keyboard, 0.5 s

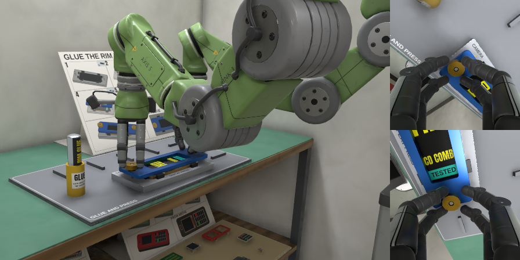R 5 284 977, 0 100 0, -57 0 82, 18, tips 18 -17 147, 18 17 147, -18 16 147, -18 -20 147. L -124 274 822, 0 100 0, -12 0 99, 17, tips 18 17 147, 18 -16 147, -18 -17 147, -18 16 147. Base. Camera 1192, 1 24 97, 100 -4 0

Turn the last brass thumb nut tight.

R> r25 w1 z2 thumb 1 -1 0 index 0 1 0 middle 0 2 0 ring 0 6 -2 L> d1 r25 s1 z4 thumb 0 1 0 index 0 -2 0 middle 0 -1 0 ring 0 2 0
